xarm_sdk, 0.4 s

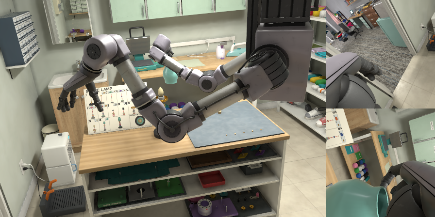R 578 -418 436, -37 -45 -81, 69 -71 8, 32, tips 15 14 112, 24 78 113, 5 45 62, -12 43 55, -28 40 51. L 593 425 535, 0 0 -100, -100 0 0, 96, tips 15 12 123, 26 -105 124, 5 -106 125, -16 -106 122, -40 -102 103. Base. Camera 27 1156 901, 34 -85 -41, -94 -34 -8
right.set_servo_cartesian([577.5, -417.8, 435.9, 174.5, 35.1, 41.0])
right.set_gripper_position(285)
right.move_thumb(14.9, 14.3, 111.7)
right.move_index(23.7, 78.3, 112.9)
right.move_middle(5.0, 44.7, 62.3)
right.move_ring(-11.8, 43.0, 55.2)
right.move_little(-27.7, 39.7, 50.8)
left.set_servo_cartesian([592.6, 424.7, 535.1, -180.0, 0.1, -90.0])
left.set_gripper_position(850)
left.move_thumb(15.0, 12.0, 123.1)
left.move_index(25.9, -105.4, 124.4)
left.move_middle(5.0, -106.2, 125.3)
left.move_ring(-16.1, -106.4, 121.7)
left.move_little(-39.7, -102.0, 103.2)
base.move(0.0, 0.0, 0.0)

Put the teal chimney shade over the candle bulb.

right.set_servo_cartesian([613.2, -376.4, 438.5, 174.4, 34.9, 41.3])
right.set_gripper_position(149)
right.move_thumb(15.3, 23.1, 110.4)
right.move_index(22.8, 69.5, 110.6)
right.move_middle(5.0, 44.8, 62.2)
right.move_ring(-11.6, 42.2, 55.8)
right.move_little(-27.5, 39.8, 50.7)
left.set_servo_cartesian([592.6, 424.5, 534.9, -180.0, 0.0, -90.0])
base.move(0.0, -0.1, 0.0)
